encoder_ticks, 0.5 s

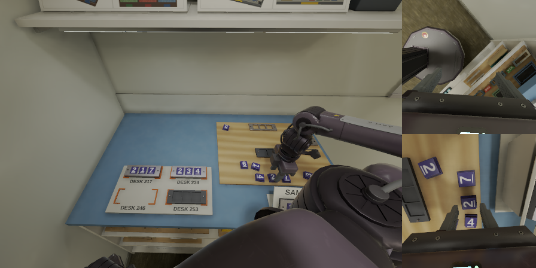R joints 85 115 -107 119 -70 -8 38, 227 -495 54, 0 0 -100, -81 59 0, 43. L joints -33 9 -19 137 -39 -106 -27, 240 121 30, 7 10 -99, 99 7 7, 110. Torso joints 712. Base. Head -34 46. Camera 117 -48 644, 57 -39 -72, -57 -82 0
3019,3361,831,3397,1248,1953,2478,43,1677,2146,1828,3611,1601,846,1744,110,712,0,0,2048,1656,2572

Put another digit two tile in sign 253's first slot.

3000,3330,781,3367,1314,1941,2465,3,1676,2146,1828,3611,1602,846,1743,110,712,0,0,2048,1656,2572
